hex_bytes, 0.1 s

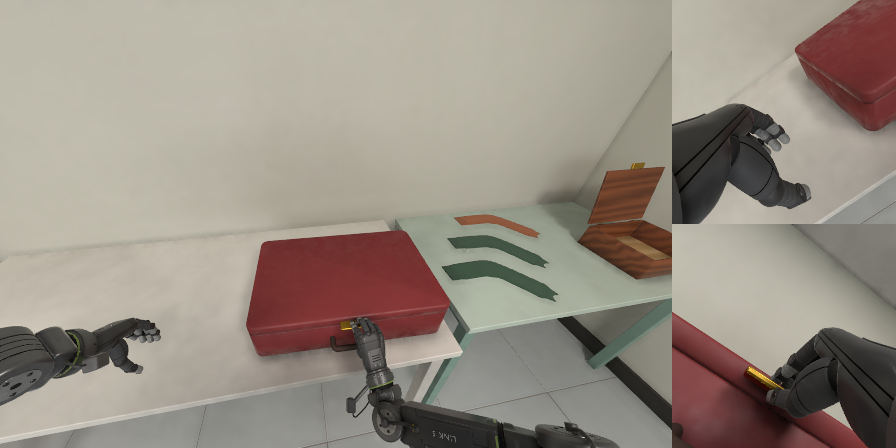R 51 583 358, -30 30 91, -4 -95 30, 4, tips 13 28 104, 18 44 106, 3 45 105, -10 45 102, -23 43 92. L -380 480 238, 17 98 2, 13 0 -99, 48, tips 13 -9 105, 18 -70 106, 4 -69 105, -11 -70 102, -23 -72 91. Base. Head -8 35. Camera 1480, 0 57 82, 100 0 0

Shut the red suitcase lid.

7FD7F680C800800800FFF800800800800800800800800800800800800800800800800800800800800800670800800800800800800800800800800800800800800800800800800800800
